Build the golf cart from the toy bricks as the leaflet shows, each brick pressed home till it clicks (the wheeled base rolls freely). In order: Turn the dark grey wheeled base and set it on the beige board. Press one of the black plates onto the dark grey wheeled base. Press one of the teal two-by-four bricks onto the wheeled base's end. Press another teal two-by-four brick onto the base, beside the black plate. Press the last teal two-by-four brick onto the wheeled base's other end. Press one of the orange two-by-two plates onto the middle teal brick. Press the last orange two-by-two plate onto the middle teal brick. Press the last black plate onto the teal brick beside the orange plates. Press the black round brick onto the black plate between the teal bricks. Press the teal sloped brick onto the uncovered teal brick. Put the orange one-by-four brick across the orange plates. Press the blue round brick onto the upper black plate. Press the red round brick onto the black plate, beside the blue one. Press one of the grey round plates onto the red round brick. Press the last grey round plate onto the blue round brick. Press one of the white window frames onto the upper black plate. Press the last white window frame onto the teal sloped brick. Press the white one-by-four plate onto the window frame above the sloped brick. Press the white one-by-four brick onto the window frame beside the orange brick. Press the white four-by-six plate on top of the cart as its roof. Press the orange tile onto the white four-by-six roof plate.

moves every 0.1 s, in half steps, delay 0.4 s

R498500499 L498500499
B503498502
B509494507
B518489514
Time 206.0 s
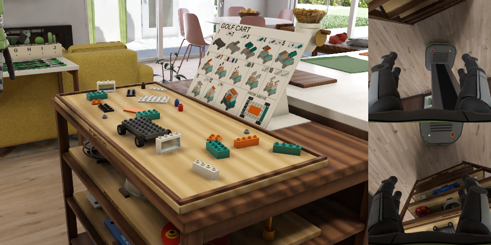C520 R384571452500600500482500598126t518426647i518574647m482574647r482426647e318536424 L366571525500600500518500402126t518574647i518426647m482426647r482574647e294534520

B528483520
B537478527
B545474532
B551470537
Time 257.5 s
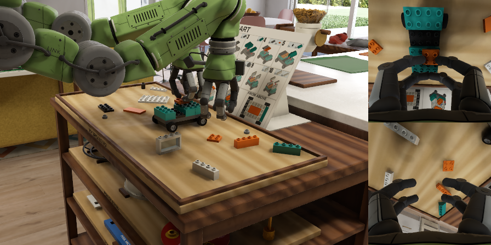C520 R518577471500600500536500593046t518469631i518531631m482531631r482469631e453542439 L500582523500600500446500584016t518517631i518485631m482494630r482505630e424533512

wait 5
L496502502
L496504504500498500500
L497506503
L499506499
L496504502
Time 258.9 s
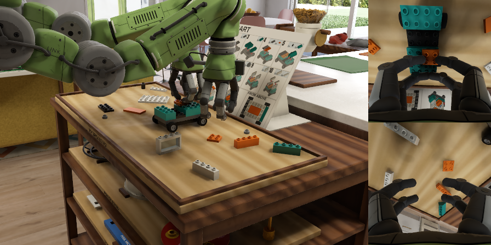C520 R518577471500600500536500593046t518469631i518531631m482531631r482469631e453542439 L499583523500600500445500584016t518517631i518485631m482494630r482505630e424533512

L494518500
L492524500
L492524500
L492524500
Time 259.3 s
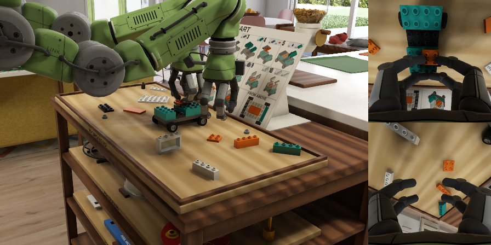C520 R518577471500600500536500593046t518469631i518531631m482531631r482469631e453542439 L499583523500600500445500584016t518517631i518485631m482494630r482505630e424533512

hold
hold
R503510511e503500506 L496516502t500494499i500509497m500508496r500493496
R507522525e506502511 L496510502t500498500i500504500m500503499r500497499
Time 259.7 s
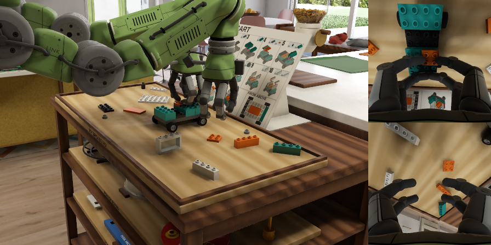C520 R518576471500600500536500593046t518469631i518531631m482531631r482469631e453542439 L499585523500600499445501584017t518517629i518484629m482494630r482505630e423534512

R510536539e509504517 L496504502t500501500i500500501m500499500r500501500
R512546546 L497500500t500502500i500499500e496494496
R511550548 L497498500t500503500i500498500m500498500r500502500
R509548543 L496496502501500499500t500503500i500496500m500498500r500502500
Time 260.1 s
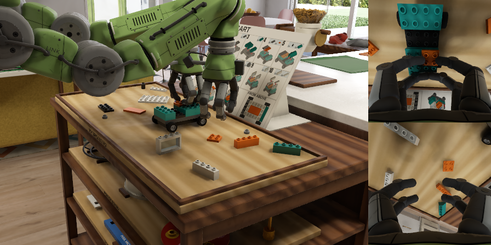C520 R518577472500600500536500593047t518469631i518531631m482531631r482469631e454542439 L499585523500600499445501584017t518517629i518484629m482494630r482505630e424534513

R503542530 L494484500t500506502i500493501m500493500r500507500
R501530514 L494472500t500510502i500488501m500483500r500518500
R499516504 L485470505t500513503i500484506m500478500r500522500
L467478513t500513508i500483511m500478505r500522505
